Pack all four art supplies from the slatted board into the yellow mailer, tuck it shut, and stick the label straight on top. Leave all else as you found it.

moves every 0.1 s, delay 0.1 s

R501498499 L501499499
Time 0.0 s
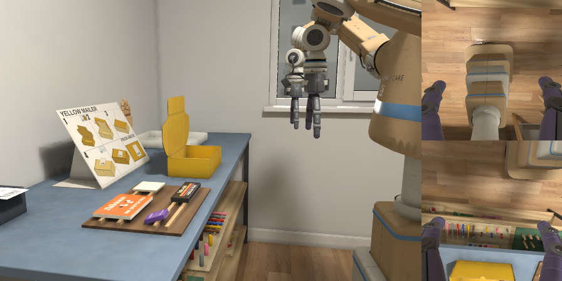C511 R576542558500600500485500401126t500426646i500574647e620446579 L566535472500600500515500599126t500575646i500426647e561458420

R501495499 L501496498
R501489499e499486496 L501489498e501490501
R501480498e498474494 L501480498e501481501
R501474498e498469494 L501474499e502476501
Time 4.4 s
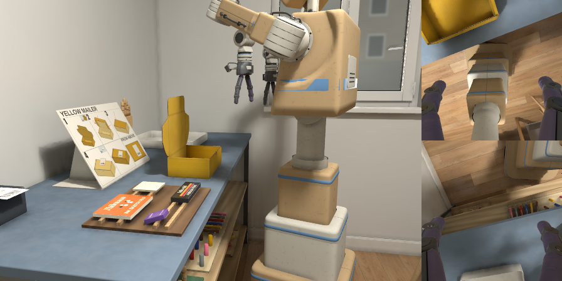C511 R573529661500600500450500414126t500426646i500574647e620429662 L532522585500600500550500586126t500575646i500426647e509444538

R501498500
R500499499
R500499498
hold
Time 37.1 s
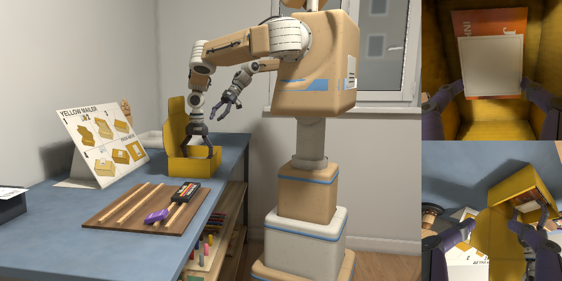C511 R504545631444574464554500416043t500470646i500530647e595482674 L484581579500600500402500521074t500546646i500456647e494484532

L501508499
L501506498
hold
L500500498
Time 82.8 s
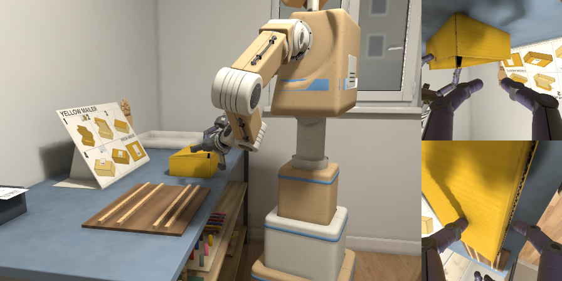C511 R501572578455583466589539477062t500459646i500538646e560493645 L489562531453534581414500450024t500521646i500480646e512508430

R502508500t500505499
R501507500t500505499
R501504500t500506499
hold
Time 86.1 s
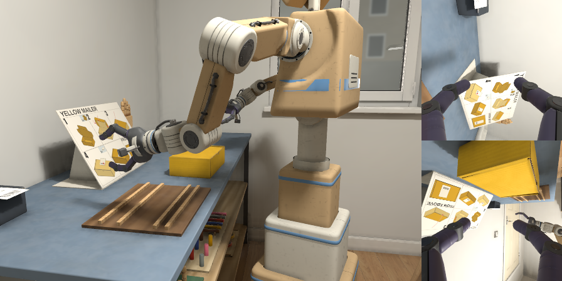C511 R506547614434542438568500427059t500462646i500538646e607495662 L427549470416523549474403501062t500540646i500462646e504485416

B477541472
B475545469
B473550466
B471552464
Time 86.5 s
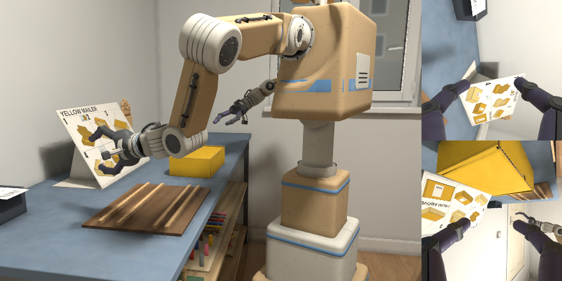C511 R512547601429542444562500421059t500462646i500538646e616495639 L421549463420523556474403503062t500540646i500462646e492486403

B471553464
B471552464
B472550466
B474547468
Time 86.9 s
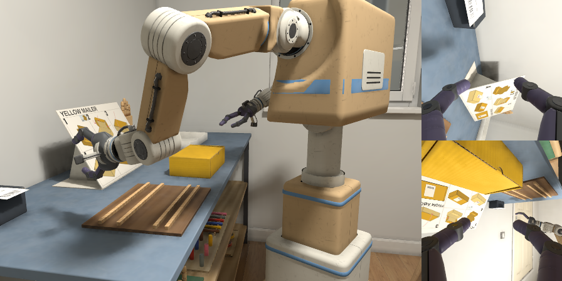C511 R517547583424543452553500415059t500462646i500538646e625495611 L412549456426523564475403505062t500540646i500462646e478486389

B476545470
B479539474
B482532478
B486525482
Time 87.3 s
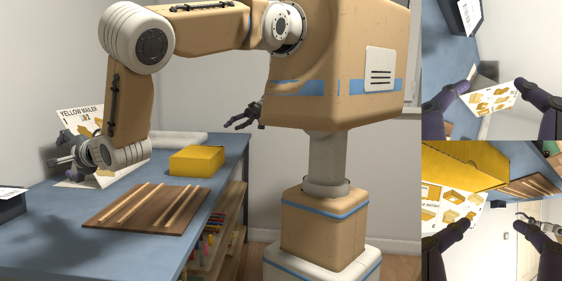C511 R520547569420543458546500411059t500462646i500538646e629495590 L405550451432523569475403507062t500540646i500462646e465486380

B489519487
B494511493
hold
hold
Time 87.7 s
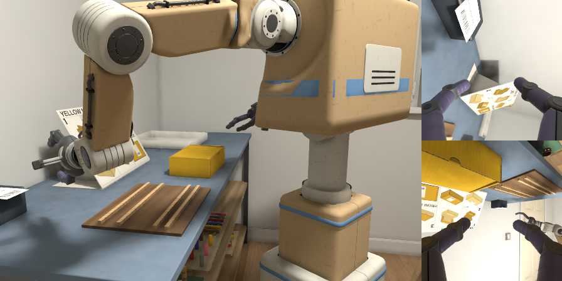C511 R521547563419543461543500410059t500462646i500538646e631495582 L402549449434523572475403508062t500540646i500462646e461485377

hold
hold
hold
hold
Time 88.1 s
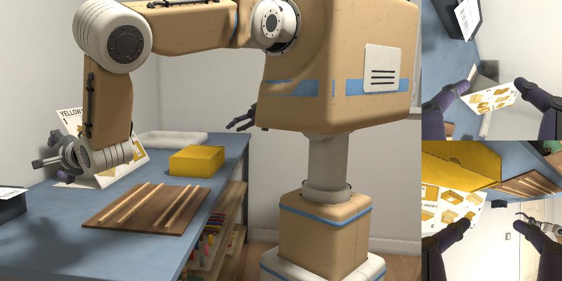C511 R521547564419543461543500410059t500462646i500538646e631495582 L402549449434523572475403509062t500540646i500462646e461486377

hold
hold
L495503499500499500500t500495500i500505500
L487510499500497500500
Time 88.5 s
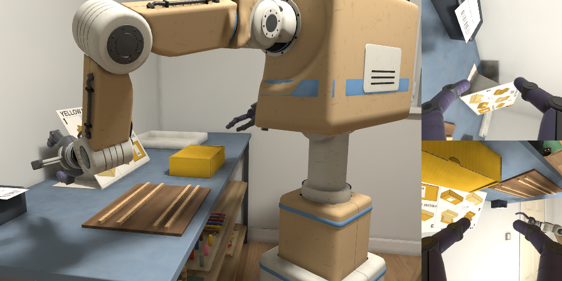C511 R521547564419543461543500410059t500462646i500538646e631495582 L401550449434523571475403508060t500539646i500462646e461486377

L478516498500496500500t500495500i500505500
L474520498500495500500t500495500i500505500
L473520498500494500500i500506499
L476518498500494500500i500502500
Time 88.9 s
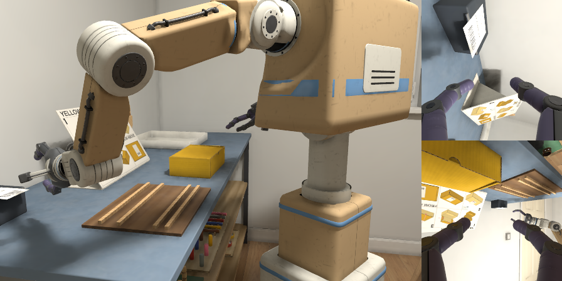C511 R521547564419543461543500410059t500462646i500538646e631495582 L390558449430523567475403506047t500532646i500468646e461496381

L482513498t500494499i500508499
L489508498499497500500t500499500i500499501
L495503499t500501500
hold
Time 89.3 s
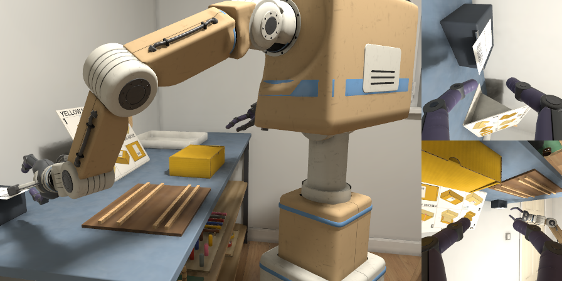C511 R521547564419543461543500410059t500462646i500538646e631495583 L384563448427523564475403506043t500530646i500471647e462502384

hold
hold
L497507504t500496500i500506499
L492516509
L488521511t500496500i500505500
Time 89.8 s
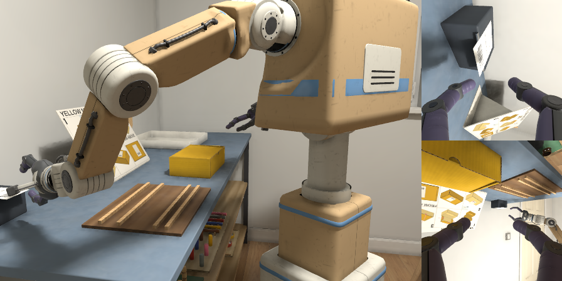C511 R521547563419543461543500410059t500462646i500538646e631495582 L383565449427523564474404506042t500529646i500471647e462506387

L486518511t500496500i500504500
L485512509t500496500i500504500
L483505506t500496500i500505500
L484500504t500496500i500505500
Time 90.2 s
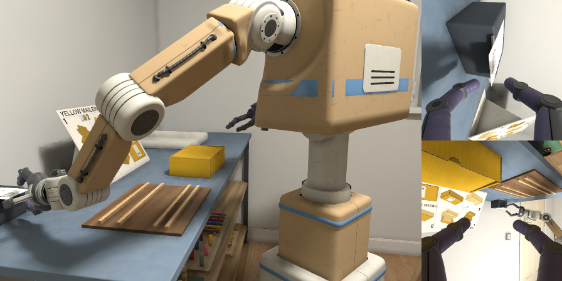C511 R521547564419543461543500410059t500462646i500538646e631495582 L377572453427523564475403506031t500524646i500477646e463515396

L487499503t500496500i500504500
L493498501t500496500i500505500
Lt500496500i500504500
Lt500496500i500504500
